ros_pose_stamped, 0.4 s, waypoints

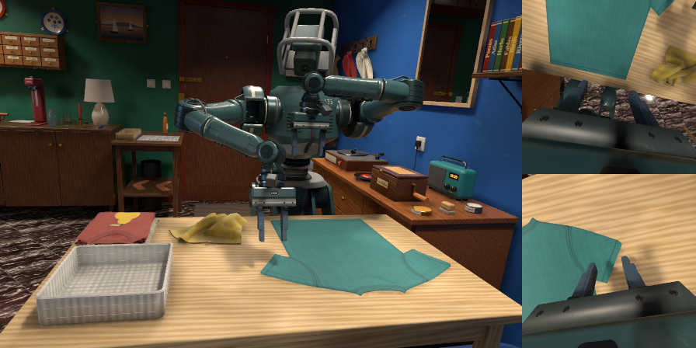R 564 -218 881, 34 0 -94, 0 -100 0, 45. L 322 -69 1053, 0 0 -100, 0 -100 0, 74. Base. Camera 1334 -399 1229, -96 18 -23, 17 98 5
right_pose: {position: {x: 0.5638, y: -0.2181, z: 0.8807}, orientation: {x: 0.985, y: 0.001, z: 0.174, w: 0.000}}
right_gripper: {position: 0.0446}
left_pose: {position: {x: 0.3219, y: -0.0689, z: 1.0527}, orientation: {x: -1.000, y: 0.000, z: 0.000, w: 0.002}}
left_gripper: {position: 0.0737}
base: {forward: 0.0000, left: 0.0000, turn_left: 0.000}

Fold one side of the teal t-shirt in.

right_pose: {position: {x: 0.5695, y: -0.2183, z: 0.8632}, orientation: {x: 0.985, y: 0.000, z: 0.174, w: 0.000}}
right_gripper: {position: 0.0356}
left_pose: {position: {x: 0.2974, y: -0.1047, z: 0.9681}, orientation: {x: -1.000, y: 0.000, z: 0.004, w: 0.001}}
left_gripper: {position: 0.0495}
base: {forward: -0.0003, left: 0.0001, turn_left: 0.000}
